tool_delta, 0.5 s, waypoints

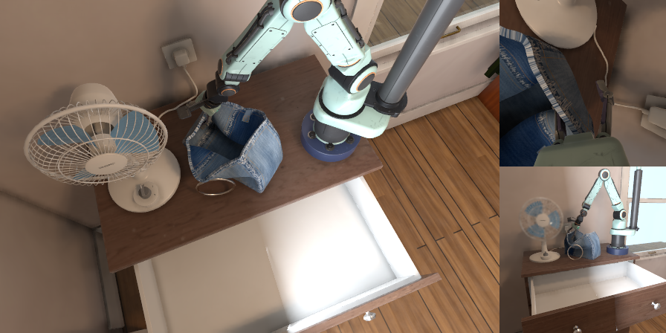R -182 690 447, -53 84 12, -68 -50 54, 46. Camera 1775, -5 92 40, 100 6 0

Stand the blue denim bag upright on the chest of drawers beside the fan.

R503506453500500500518
